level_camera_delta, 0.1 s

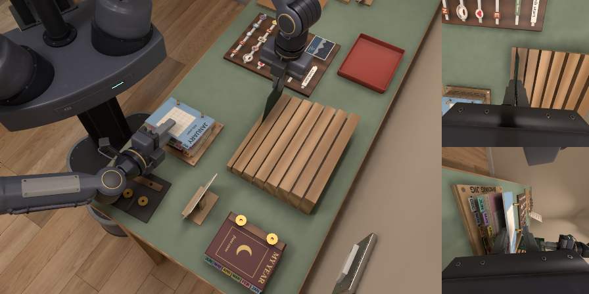R -139 773 488, 51 26 82, 13 -97 22, 28. L 139 709 578, -4 100 3, 84 5 -54, 2. Base. Camera 1654, -1 87 49, 100 1 0

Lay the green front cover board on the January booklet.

R500500498 L500497500500500500498 B500500500
